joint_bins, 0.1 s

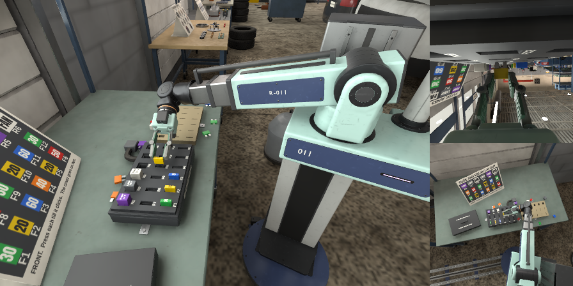R joints 87 75 50 50 60 -101 68, 268 -461 98, 84 35 -42, -38 92 0, 28. Torso joints 709. Base. Camera 646 -88 537, -71 -35 -62, -44 90 0

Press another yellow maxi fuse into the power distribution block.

128 127 129 129 128 129 127 49 128 128 128 128
